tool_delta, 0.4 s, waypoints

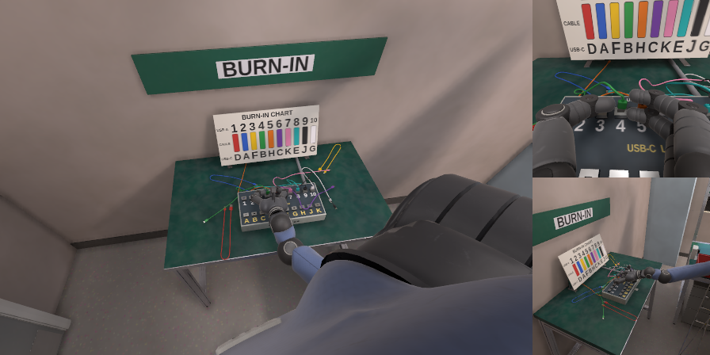R 3 866 641, -18 44 88, 98 9 16, 18, tips 0 -21 159, 15 21 160, -15 19 160. Base. Head -35 50. Camera 953, 0 77 64, 100 0 0

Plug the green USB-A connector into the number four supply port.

R521498488493507494498t500501500i500499500m500499500 B500500500 E501500
